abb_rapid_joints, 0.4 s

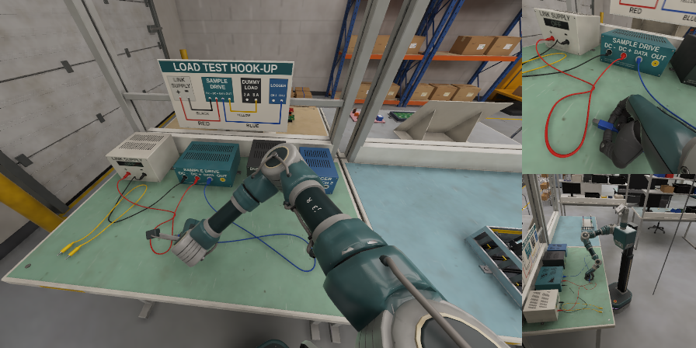R joints 84 13 -123 101 -155 68 -24, 540 87 -5, 23 42 -88, 88 -47 1, 2, tips 18 34 105, 19 58 107, 6 44 72, -10 40 64, -22 39 58. Torso joints 728. Base. Head -25 42. Camera 129 -37 606, 67 -31 -67, -42 -91 0
MoveAbsJ [84.3,13.0,-123.2,101.0,-154.8,67.9,-23.8], vmax, fine, tool0;
g_MoveTo 1.5;
Set_thumb [18.5,34.3,105.1];
Set_index [18.5,57.7,106.5];
Set_middle [6.1,44.0,72.1];
Set_ring [-9.9,40.3,63.8];
Set_little [-21.5,39.3,57.5];
Set_torso [727.9];
Set_base [0.0,0.0,0.0];
Set_head [-24.9,41.9];

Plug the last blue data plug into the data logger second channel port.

MoveAbsJ [85.3,13.4,-122.7,102.2,-153.6,68.4,-24.3], vmax, fine, tool0;
g_MoveTo 0.0;
Set_thumb [19.5,49.3,98.1];
Set_index [21.5,43.7,99.5];
Set_middle [6.2,44.0,67.5];
Set_ring [-9.9,40.3,60.8];
Set_little [-21.0,40.5,54.2];
Set_head [-24.8,41.9];
